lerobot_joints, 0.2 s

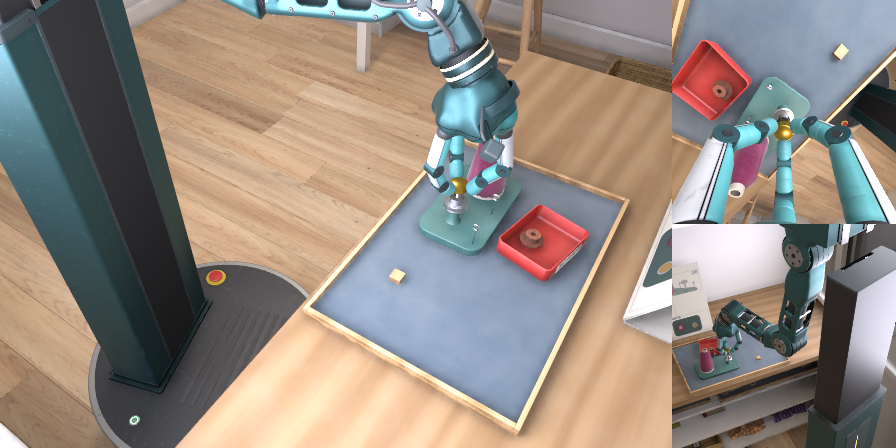R joints -3 2 89 -12 -53 -161, 459 5 863, 0 0 -100, -98 20 0, 19, tips 0 -18 152, 15 9 153, -16 9 153. Torso joints 831. Base. Camera 473 -587 1368, -21 67 -72, 96 29 -1
{"j1.pos": -3.4, "j2.pos": 2.2, "j3.pos": 88.7, "j4.pos": -12.1, "j5.pos": -52.5, "j6.pos": -160.7, "grip.pos": 13, "thumb_x.pos": 0.0, "thumb_y.pos": -17.7, "thumb_z.pos": 152.4, "index_x.pos": 14.8, "index_y.pos": 8.5, "index_z.pos": 152.5, "middle_x.pos": -16.2, "middle_y.pos": 9.3, "middle_z.pos": 152.7, "t1.pos": 830.8, "forward.pos": 0.0, "left.pos": 0.0, "turn_left.pos": 0.0}

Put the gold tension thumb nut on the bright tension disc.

{"j1.pos": -3.4, "j2.pos": 2.3, "j3.pos": 87.7, "j4.pos": -12.3, "j5.pos": -51.7, "j6.pos": -160.5, "grip.pos": 3, "thumb_x.pos": 0.0, "thumb_y.pos": -9.9, "thumb_z.pos": 148.6, "index_x.pos": 6.7, "index_y.pos": 3.5, "index_z.pos": 148.5, "middle_x.pos": -7.0, "middle_y.pos": 3.2, "middle_z.pos": 148.4, "t1.pos": 830.8, "forward.pos": -0.1, "left.pos": 0.0, "turn_left.pos": 0.0}
